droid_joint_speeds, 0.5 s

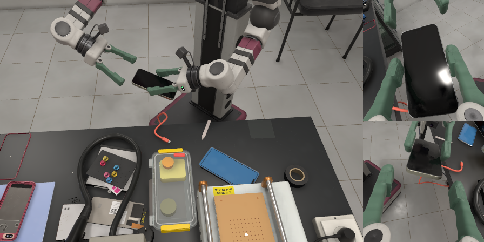R joints 34 4 33 -120 94 -122, 403 -6 117, -37 77 -51, 90 43 0, 89. L joints -9 8 75 -96 63 -106, 360 87 91, 40 -83 -39, -90 -43 -1, 69. Torso joints 840. Camera 813 581 755, -46 -40 -79, -65 76 0

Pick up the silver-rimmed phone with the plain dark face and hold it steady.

[-0.01, -0.18, -0.15, -0.10, -0.20, -0.07, 0.14, 0.00, 0.00, 0.00, 0.00, 0.00, 0.00, 0.40, 0.000]
